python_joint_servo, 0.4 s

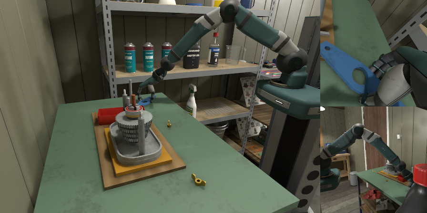R joints 23 49 89 5 6, 674 -243 798, 2 5 -100, 89 -46 0, 45, tips 14 18 124, 24 78 125, 7 77 125. Torso joints 566. Camera 716 764 1176, -11 -92 -38, -99 12 1
arm.servo_j([0.405, 0.854, 1.554, 0.090, 0.097])
arm.gripper.move(0.045)
arm.move_thumb(0.014, 0.018, 0.124)
arm.move_index(0.024, 0.078, 0.125)
arm.move_middle(0.007, 0.077, 0.125)
torso.move(0.566)

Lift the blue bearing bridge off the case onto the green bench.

arm.servo_j([0.406, 0.806, 1.562, 0.131, 0.097])
arm.gripper.move(0.064)
arm.move_thumb(0.014, 0.005, 0.124)
arm.move_index(0.024, 0.091, 0.125)
arm.move_middle(0.007, 0.089, 0.125)
